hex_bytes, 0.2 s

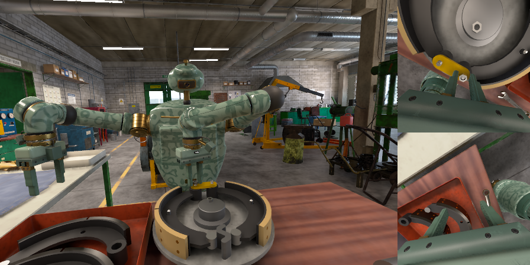R -452 205 509, -1 100 1, 9 -1 100, 74. L -24 250 601, 1 100 0, -89 1 -46, 26. Base. Camera 358, -1 14 99, 100 4 0

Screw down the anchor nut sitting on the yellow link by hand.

80080080080080080052F7FC7FC8067F97F82A5C42800800800
